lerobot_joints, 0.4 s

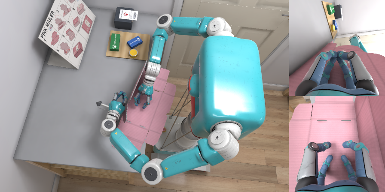R joints 52 37 -72 114 -131 48 -32, 373 14 875, 18 64 -74, 55 -69 -47, 39, tips 0 -28 123, 28 0 123, 0 25 122, -24 0 122. L joints 49 31 -48 74 -49 60 -47, 477 10 973, -17 -96 -23, 53 -29 80, 3, tips 0 8 123, 7 0 123, 0 -8 122, -7 0 122. Torso joints 481. Base. Camera 365 531 2115, 0 -42 -91, -99 -10 5
{"right_j1.pos": 52.1, "right_j2.pos": 36.7, "right_j3.pos": -72.3, "right_j4.pos": 114.1, "right_j5.pos": -130.5, "right_j6.pos": 47.8, "right_j7.pos": -31.8, "right_grip.pos": 31, "right_thumb_x.pos": 0.0, "right_thumb_y.pos": -27.8, "right_thumb_z.pos": 123.1, "right_index_x.pos": 28.0, "right_index_y.pos": 0.0, "right_index_z.pos": 123.0, "right_middle_x.pos": 0.0, "right_middle_y.pos": 24.9, "right_middle_z.pos": 122.2, "right_ring_x.pos": -24.2, "right_ring_y.pos": 0.0, "right_ring_z.pos": 122.1, "left_j1.pos": 49.5, "left_j2.pos": 31.3, "left_j3.pos": -48.5, "left_j4.pos": 74.3, "left_j5.pos": -49.2, "left_j6.pos": 59.5, "left_j7.pos": -47.3, "left_grip.pos": 3, "left_thumb_x.pos": 0.0, "left_thumb_y.pos": 8.2, "left_thumb_z.pos": 122.6, "left_index_x.pos": 6.6, "left_index_y.pos": 0.0, "left_index_z.pos": 122.9, "left_middle_x.pos": 0.0, "left_middle_y.pos": -8.5, "left_middle_z.pos": 122.5, "left_ring_x.pos": -6.7, "left_ring_y.pos": 0.0, "left_ring_z.pos": 122.1, "t1.pos": 480.7, "forward.pos": 0.0, "left.pos": 0.0, "turn_left.pos": 0.0}

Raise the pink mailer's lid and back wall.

{"right_j1.pos": 51.7, "right_j2.pos": 36.4, "right_j3.pos": -72.8, "right_j4.pos": 112.9, "right_j5.pos": -130.2, "right_j6.pos": 46.8, "right_j7.pos": -32.6, "right_grip.pos": 45, "right_thumb_x.pos": 0.0, "right_thumb_y.pos": -28.2, "right_thumb_z.pos": 123.1, "right_index_x.pos": 28.1, "right_index_y.pos": 0.0, "right_index_z.pos": 123.0, "right_middle_x.pos": 0.0, "right_middle_y.pos": 42.6, "right_middle_z.pos": 125.7, "right_ring_x.pos": -39.9, "right_ring_y.pos": 0.0, "right_ring_z.pos": 125.2, "left_j1.pos": 50.8, "left_j2.pos": 29.6, "left_j3.pos": -52.2, "left_j4.pos": 77.2, "left_j5.pos": -53.1, "left_j6.pos": 55.2, "left_j7.pos": -43.2, "left_grip.pos": 0, "left_thumb_x.pos": 0.0, "left_thumb_y.pos": 5.1, "left_thumb_z.pos": 120.8, "left_index_x.pos": 1.6, "left_index_y.pos": 0.0, "left_index_z.pos": 120.2, "left_middle_x.pos": 0.0, "left_middle_y.pos": -4.8, "left_middle_z.pos": 120.7, "left_ring_x.pos": -3.9, "left_ring_y.pos": 0.0, "left_ring_z.pos": 120.1, "t1.pos": 480.3, "forward.pos": 0.0, "left.pos": 0.0, "turn_left.pos": 0.0}
